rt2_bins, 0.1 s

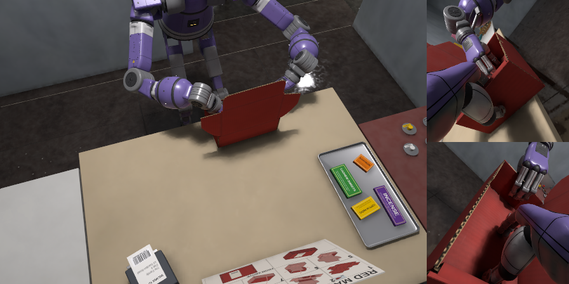R 556 15 817, 18 1 -98, 2 100 1, 75, tips 13 2 124, 18 92 125, 4 91 125, -13 92 122. L 540 185 838, 34 -20 -92, -6 97 -23, 4, tips 16 -41 122, 21 -59 125, 4 -61 125, -12 -64 121. Base. Camera 1242 -225 1889, -50 12 -86, 27 96 -2

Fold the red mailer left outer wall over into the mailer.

0 128 128 128 128 128 128 61 128 128 128 128 128 128 128 128 128 128 128 128 128 128 125 135 121 130 255 128 129 129 128 127 128 128 128 128 128 128 128 128 128 128
